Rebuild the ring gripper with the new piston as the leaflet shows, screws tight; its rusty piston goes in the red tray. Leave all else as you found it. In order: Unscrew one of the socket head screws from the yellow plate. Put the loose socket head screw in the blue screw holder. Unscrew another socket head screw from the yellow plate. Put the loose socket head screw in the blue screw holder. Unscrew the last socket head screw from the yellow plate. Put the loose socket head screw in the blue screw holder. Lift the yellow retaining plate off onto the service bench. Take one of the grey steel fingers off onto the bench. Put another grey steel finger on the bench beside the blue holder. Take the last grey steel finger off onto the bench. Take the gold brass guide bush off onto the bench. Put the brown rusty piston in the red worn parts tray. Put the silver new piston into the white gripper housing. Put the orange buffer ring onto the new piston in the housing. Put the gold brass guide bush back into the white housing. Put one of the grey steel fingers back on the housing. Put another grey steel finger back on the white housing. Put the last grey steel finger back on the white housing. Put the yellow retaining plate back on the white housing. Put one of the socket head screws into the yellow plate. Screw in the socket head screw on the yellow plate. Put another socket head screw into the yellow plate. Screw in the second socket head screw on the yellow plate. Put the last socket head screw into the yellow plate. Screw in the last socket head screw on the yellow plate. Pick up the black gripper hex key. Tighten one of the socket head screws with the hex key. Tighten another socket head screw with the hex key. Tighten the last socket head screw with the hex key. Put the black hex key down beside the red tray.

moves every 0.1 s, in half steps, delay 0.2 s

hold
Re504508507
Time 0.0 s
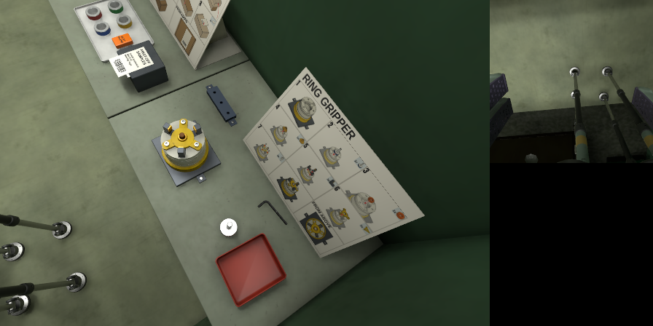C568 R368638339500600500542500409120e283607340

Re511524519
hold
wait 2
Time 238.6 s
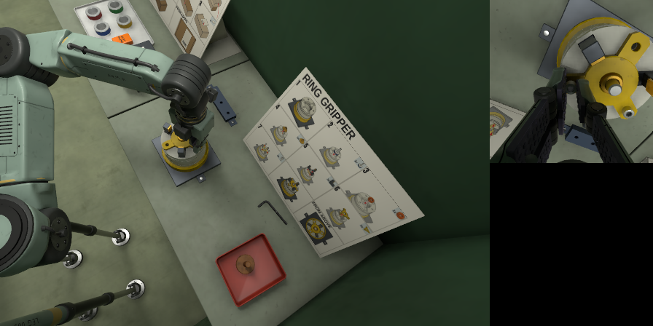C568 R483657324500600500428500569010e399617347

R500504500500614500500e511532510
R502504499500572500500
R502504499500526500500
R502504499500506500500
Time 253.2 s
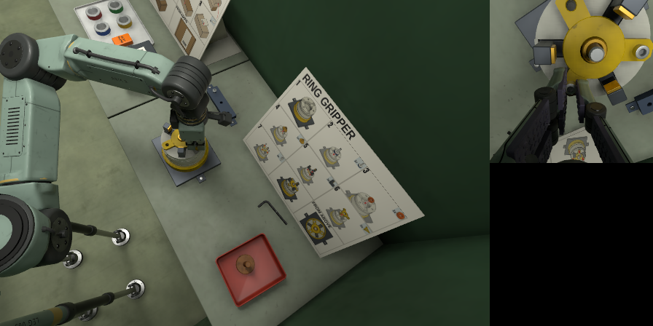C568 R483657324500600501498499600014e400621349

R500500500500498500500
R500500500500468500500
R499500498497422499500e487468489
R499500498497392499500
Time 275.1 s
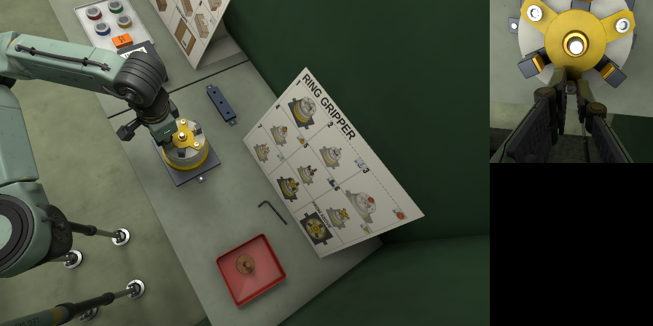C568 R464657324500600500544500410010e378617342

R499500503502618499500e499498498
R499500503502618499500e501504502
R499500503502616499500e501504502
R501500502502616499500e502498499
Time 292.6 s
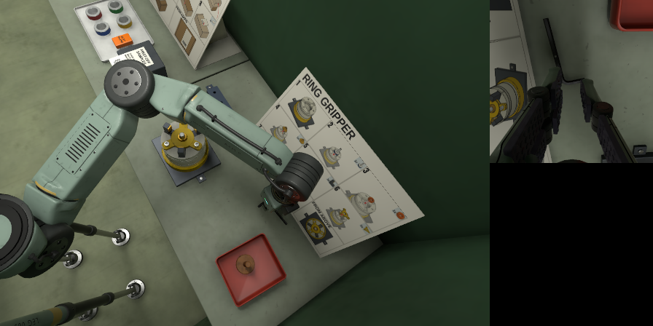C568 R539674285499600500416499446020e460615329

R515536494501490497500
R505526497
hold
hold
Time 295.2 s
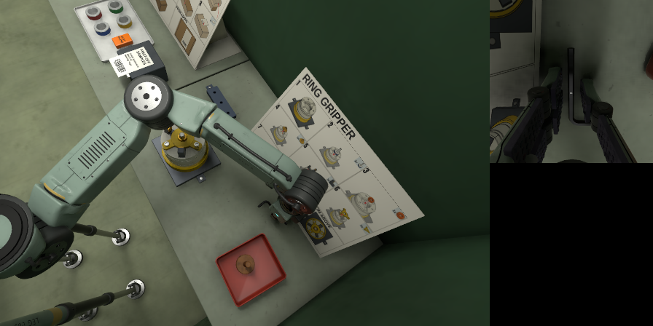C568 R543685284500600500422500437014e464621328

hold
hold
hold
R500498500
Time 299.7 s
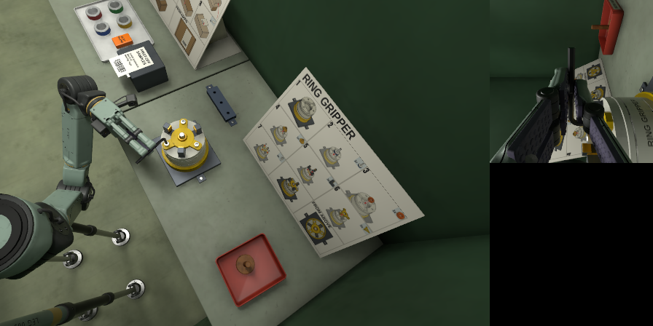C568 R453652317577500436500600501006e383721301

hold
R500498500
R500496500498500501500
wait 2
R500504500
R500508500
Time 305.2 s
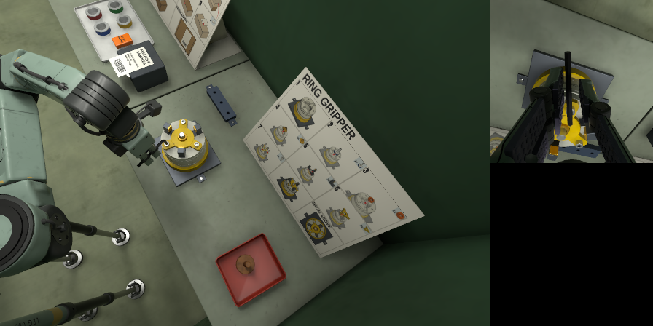C568 R455652313506600507423500564017e381633347

hold
R502500499498500501500
R502496503492500507500e500480496
R503492505487500510500e491462489
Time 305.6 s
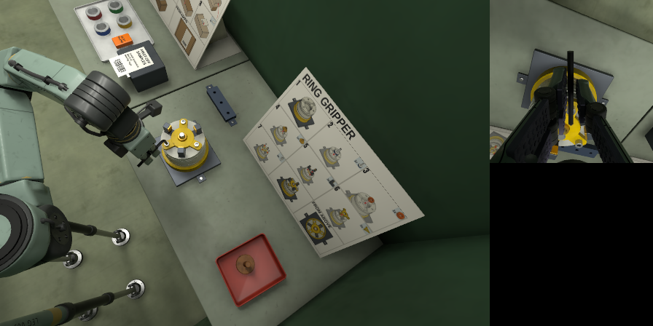C568 R455652313506600507422500563006e380630346

R502494503491500508500e493472492
hold
hold
hold
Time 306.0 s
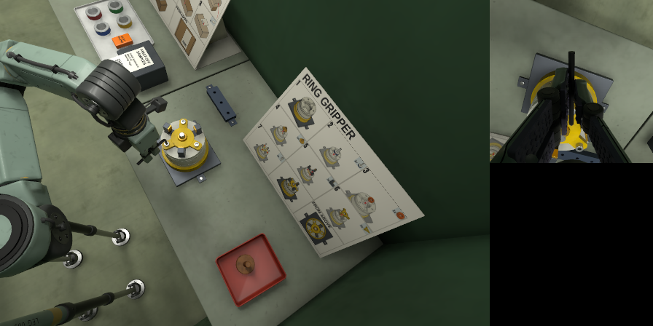C568 R456651314500600500422500563005e379624345

R500496500e492488495
R500490500e492476491
R500486500e489474490
R503486501500496500500e486464485
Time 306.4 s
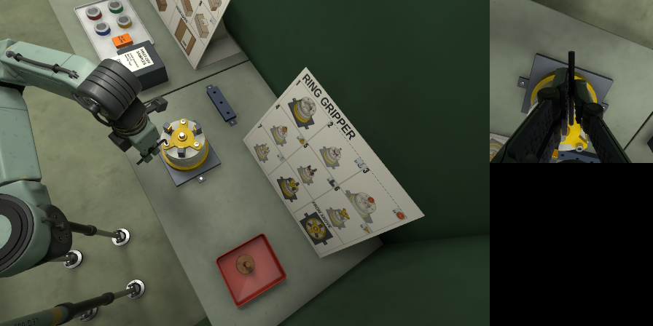C568 R456650314500600500422500563005e378622344

R513490502500474500500e487446478
R527494503500450500500e497436476
R538496505499430498500e511440480
R547498512499418498500e528468497
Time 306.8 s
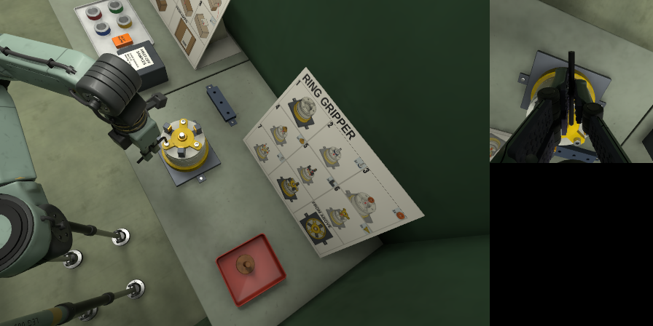C568 R458648314499600500415499552005e376611340

R551498519499408498500e541482506
R556500528502404499500e549496513
R559500537502398499500e554504517
R556500544500398500500e546496510
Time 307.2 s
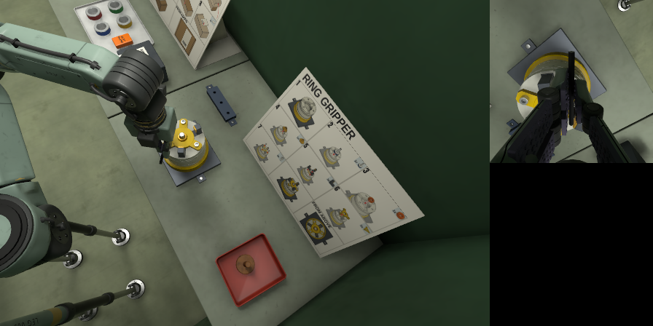C568 R468647317500600500400500492005e384606340

R549500552500400500500e538494505
R542500556502402499500e533496504
R536500558502408499500
R529500557502414499500e521502504
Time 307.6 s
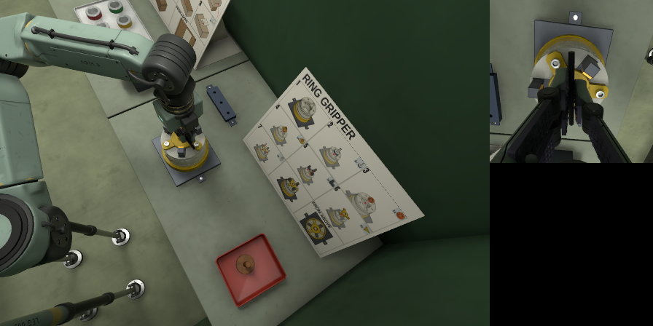C568 R480647327499600499433499425005e394606342

R519500549502426499500e515508505
R512502544502438499500e507498500
R506502526502464499500e501492497
R502504508500488500500
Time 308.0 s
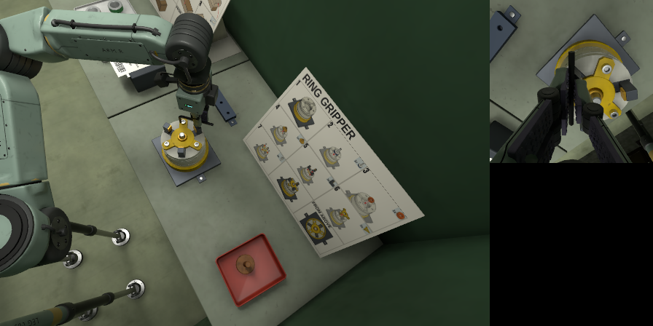C568 R486648340500600500493500400005e397605343

hold
hold
hold
R500502500
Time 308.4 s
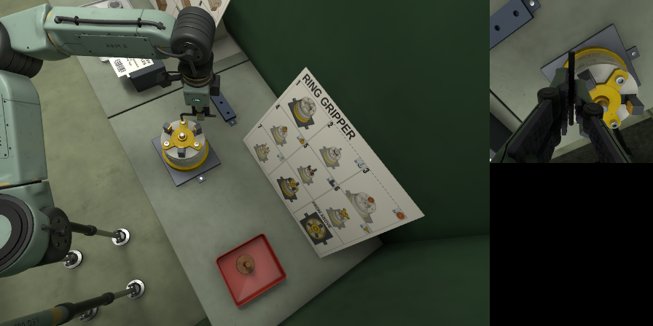C568 R486648341500600500499500400005e397605343

R502506499
R502508499
R502508499
R500508500
R500506500
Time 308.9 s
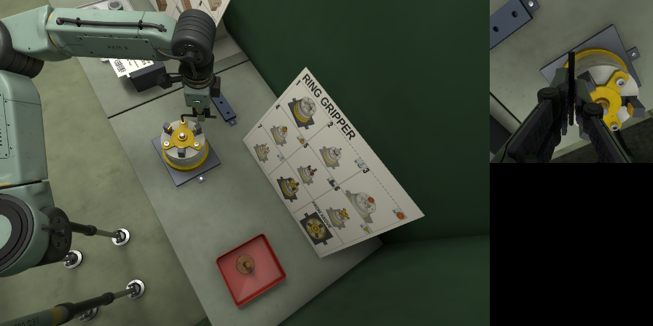C568 R486650341500600500498500400005e397606343

R500506500
hold
hold
hold
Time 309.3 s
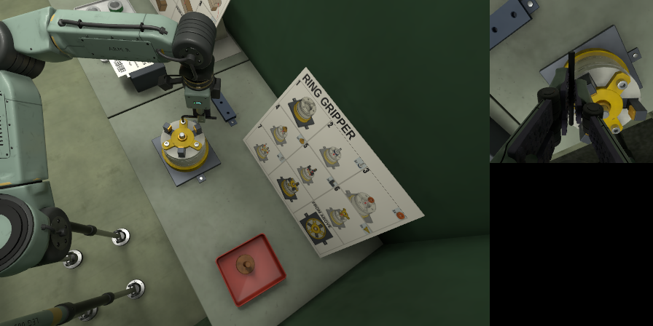C568 R486651341500600500498500400005e397606343

R497500488500530500500
R495500475500558500500e500516507
R491500468500570500500e498520508
R487500470500572500500e496524509
R483500471498574501500e497528511
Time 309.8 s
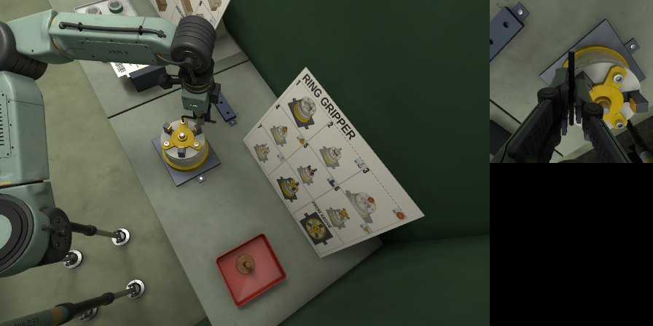C568 R486651337500600500472501404005e397609344

R479500473498574501500e494530510
R474500476498574501500e491526508
R471500478499578503500e480504498
R468500482499576503500e477502497
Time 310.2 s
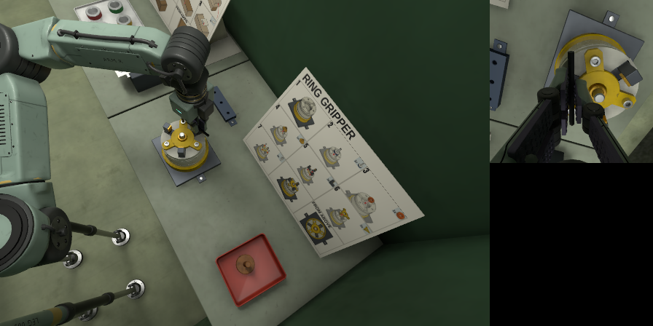C568 R483651332501600501428501430005e396614346

R467500487499576503500e475502496
R464500491499578503500e474500495
R462500495499578503500e467496491
R460500498500578504500e467498491
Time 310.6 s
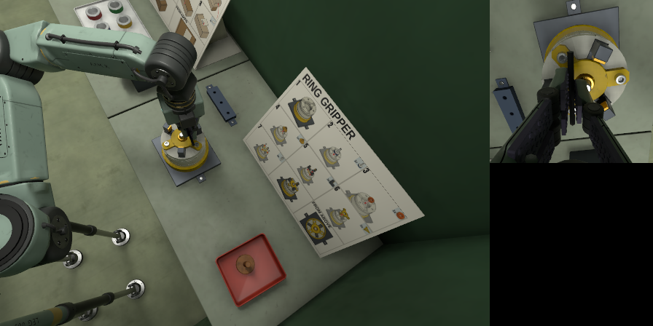C568 R477651328502600500403502475006e390614345

R460500503500574504500e470502492
R470500504500548504500e481502495
R481500504501522506500e495498499
hold
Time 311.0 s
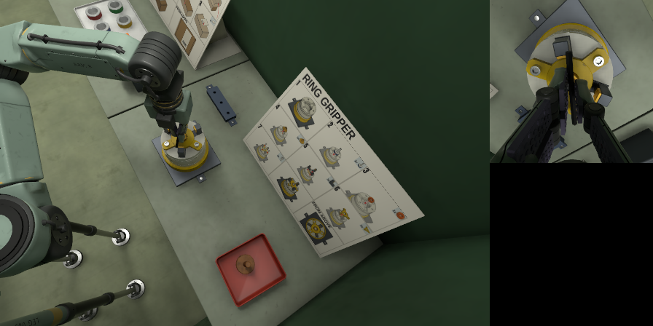C568 R471650328502600499403502524007e384614343

hold
R492500502502494503500
R498500501502480503500
R504500500502474503500
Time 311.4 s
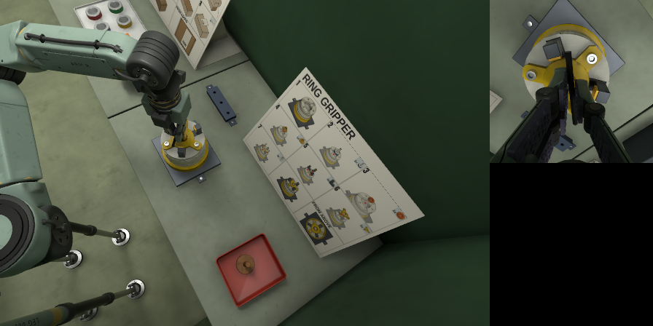C568 R471650328502600499403502525007e384613343

R509500499501474502500e508478493
R507500500500480500500
R503498501
R500494500
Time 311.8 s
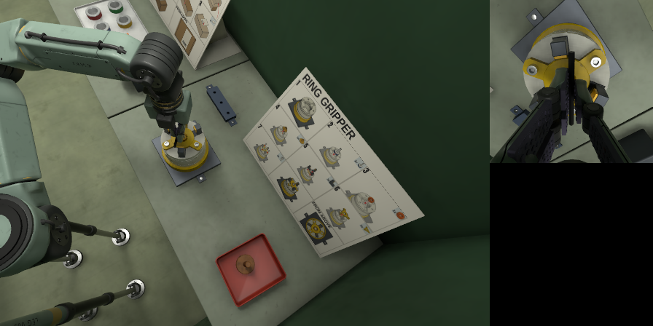C568 R472651328500600500400500507005e385610342

R500490500
R500486500
R502486499500496500500
R506490490500474500500
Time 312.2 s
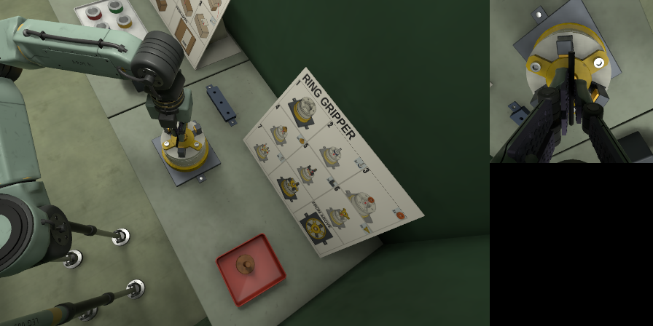C568 R473649328500600500400500505005e386609342

R510494482500450500500e510482494
R515498477500430500500e517486497
R516500479500418500500e521498504
R513500483500410500500e520504507
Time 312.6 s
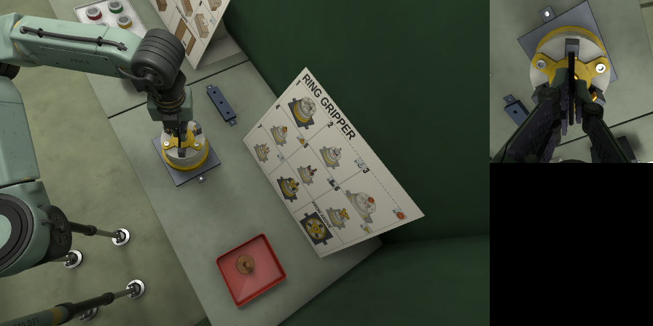C568 R474647325500600500402500480005e388606341

R511498487498408501500e513498502
R507500491498410501500e508500502
R502500496500412500500e502496499
R498502501500422500500e496502500
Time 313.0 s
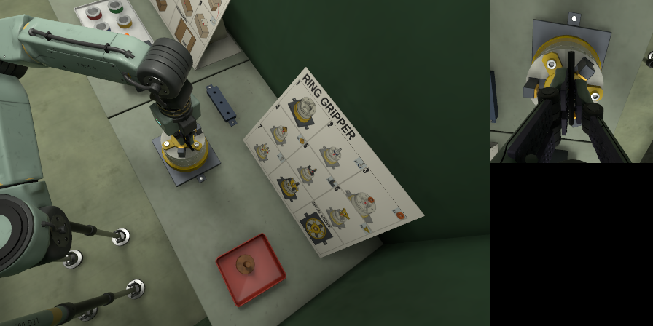C568 R477647322500600500435500424005e391606342

R494502501500438500500e495508503
R497502502500464500500
R498502501500486500500
hold
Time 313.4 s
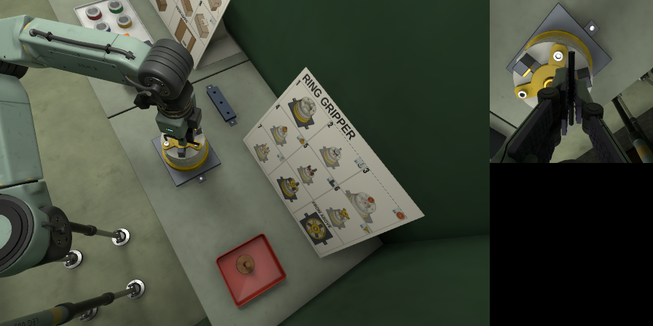C568 R476647322500600500482500402005e390606342

hold
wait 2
R503504498
R504508500
R503510501
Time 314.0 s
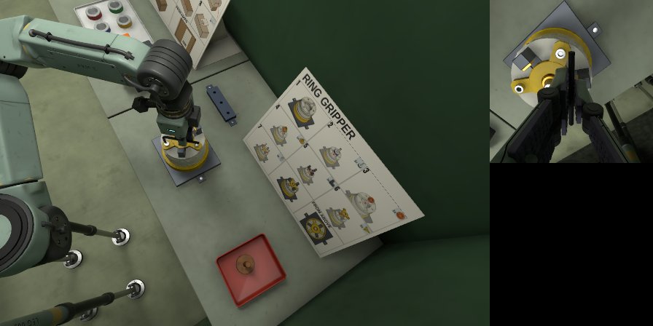C568 R476648322500600500485500401005e391607342

R500510500
R500508500
R500504500
hold
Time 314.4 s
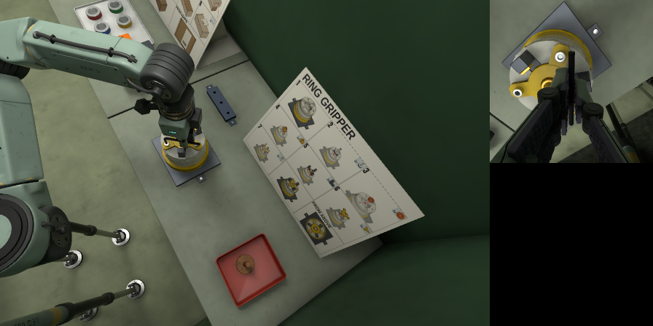C568 R477650322500600500485500401005e391607343

hold
R499500498500504500500
R496500489500530500500
R493500476500556500500
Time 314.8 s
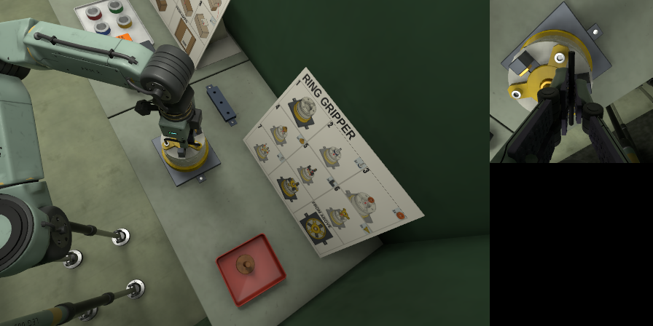C568 R477650322500600500484500401005e391608343

R487500473501568502500e508528514
R483500471500574500500e505532513
R478500474500574500500e496518505
R474500476499574503500e487502498
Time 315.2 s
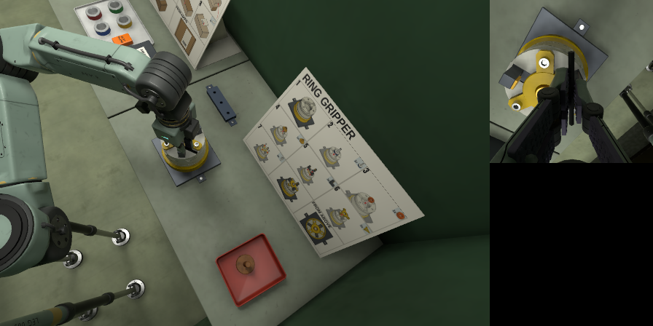C568 R475650317500600500448501415005e392614345

R472500480499574503500e481496495
R469500483499576503500e479502496
R465500488499576503500e475502494
R463500492499576503500e470502492
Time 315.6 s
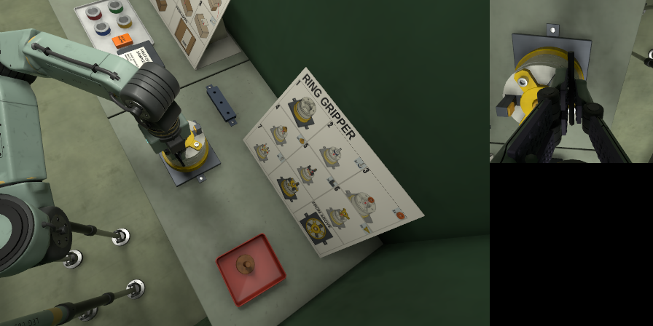C568 R470650313501600501412501452005e388614345

R463500496500576504500e467498491
R461500500500578504500e465496488
R462500506500576504500e465498488
R461500509502572503500e464498486
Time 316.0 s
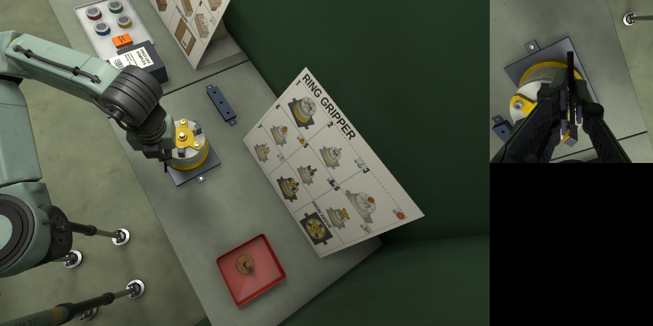C568 R464650311502600500400502503006e381614342

R473500509502550503500e475496489
R482500506
hold
hold
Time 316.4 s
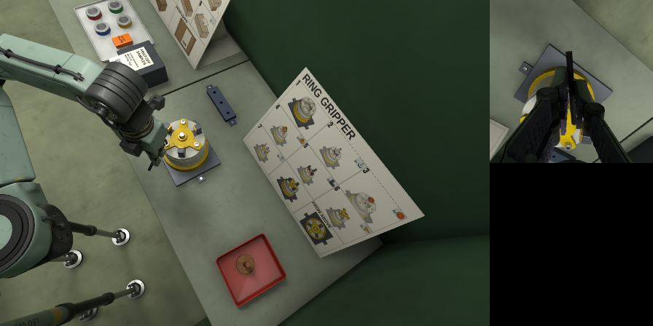C568 R460650312502600499408502540007e376613340

R492500502502494503500
R498500501502482503500
R504500500502476503500
R509500499502472503500e507472491
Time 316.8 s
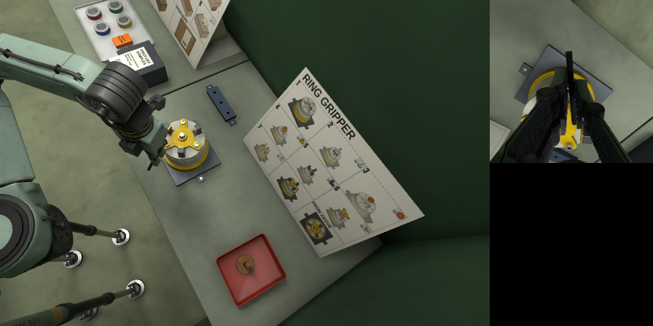C568 R460650311502600500406502535006e376611340

R506500499501478502500e502478492
hold
R500494500
R501490502
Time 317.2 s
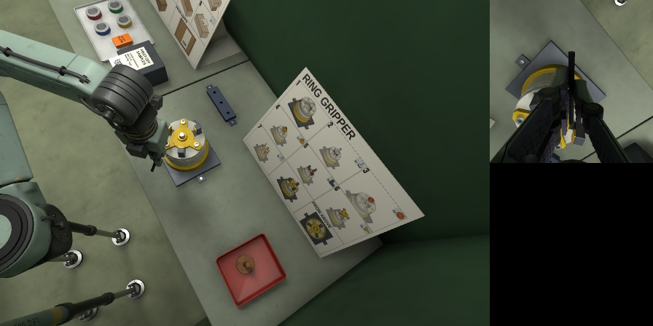C568 R461650311500600500402500521005e377608339

R500486500
R503486501500496500500
R523490500500476500500e527498510
R544494500500452500500e553504520
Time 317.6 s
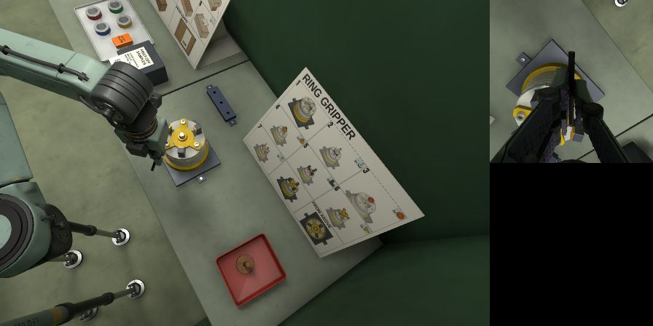C568 R461648311500600500402500520005e378607338

R562498503500434500500e563492516
R571500507500420500500e570488512
R577498513499412498500e571488510
R578500519501410497500e568490504
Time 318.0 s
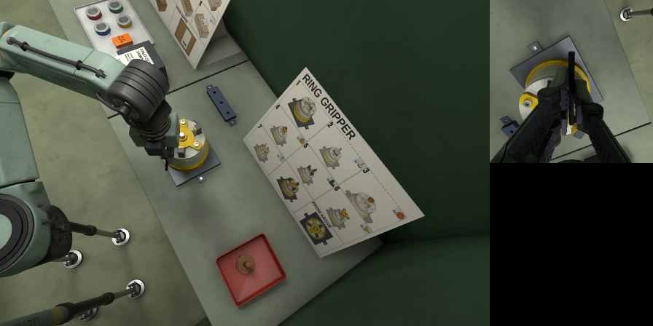C568 R472647312499600500402499481005e391605342

R572500525502412499500e564500506
R566502526502416499500e556498504
R553502527501428497500e544504504
R542500524501440497500e534512506
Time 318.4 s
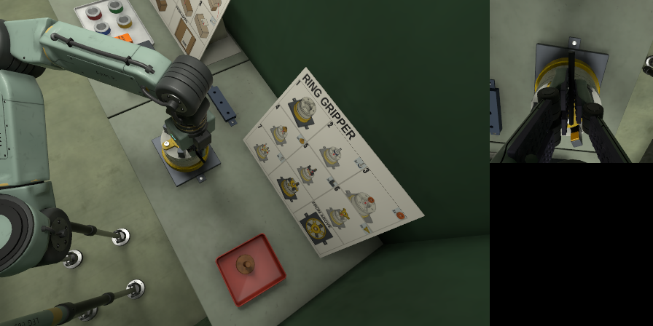C568 R488647316499600500434499425005e405604343

R524502516502464499500
R509504507
hold
hold
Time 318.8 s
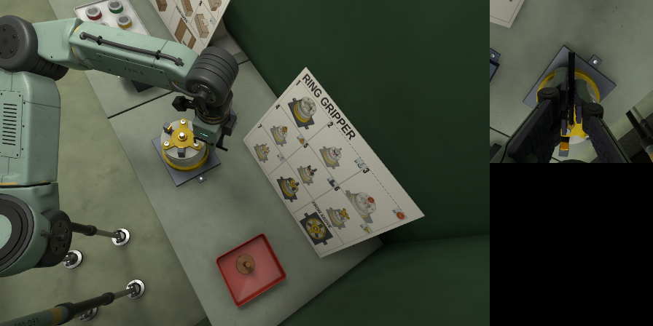C568 R495647320500600500465500406005e410605343

hold
hold
R501502497
R502506496
R503510498
